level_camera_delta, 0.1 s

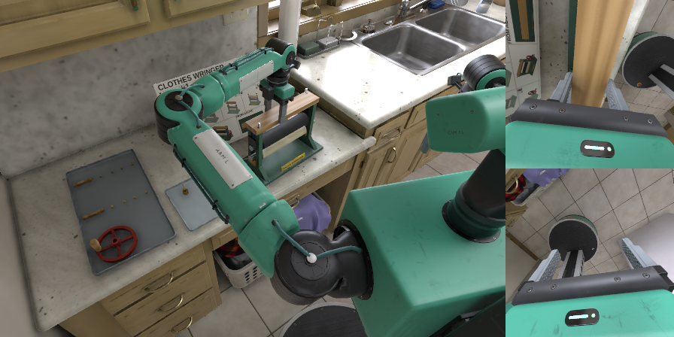R 517 577 625, 0 100 0, 98 0 20, 110. L 69 630 831, -2 100 -1, 62 0 -79, 58. Base. Camera 856, 0 73 68, 100 0 0

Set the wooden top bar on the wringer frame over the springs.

R500500500500500500500 L495503500500505500490 B500500500
